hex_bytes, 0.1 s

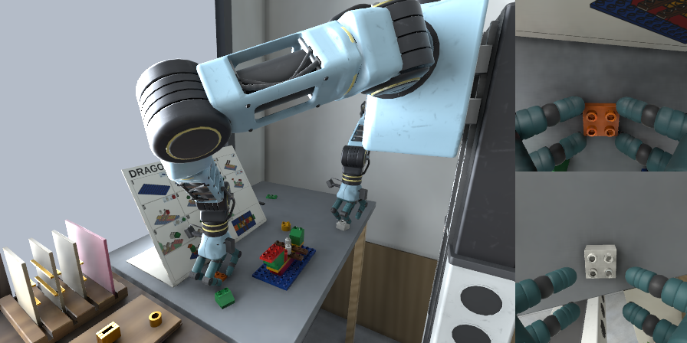R 301 388 804, 0 100 0, 76 0 65, 39, tips 19 -27 112, 19 28 112, -19 27 112, -19 -27 112. L -99 425 552, 0 100 0, 48 0 88, 24, tips 19 20 109, 19 -21 110, -19 -21 110, -19 20 110. Base. Camera 421, 0 26 97, 100 0 0

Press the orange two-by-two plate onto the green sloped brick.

800800800800800800A6F800800800800800800800800800800800800800800800800800800F508007E880A80080F8028008178018007E9801800800800
